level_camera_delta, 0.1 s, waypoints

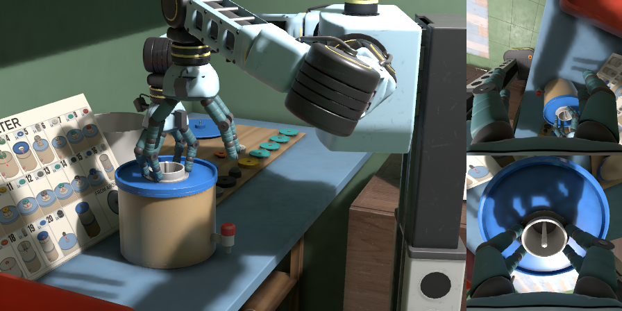R -126 466 1339, 0 100 0, 70 0 71, 61, tips 19 -38 131, 19 39 131, -19 37 131, -19 -36 131. L -62 344 1090, 0 100 0, -99 0 13, 112, tips 18 66 131, 19 -66 131, -19 -66 131, -19 66 131. Base. Camera 640, 0 31 95, 100 -1 0

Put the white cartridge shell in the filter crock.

R500501500500500499508t499496500i500505500m500506500r500493500 L499500500500501500500i500500500m500500500r500500500 B500500500
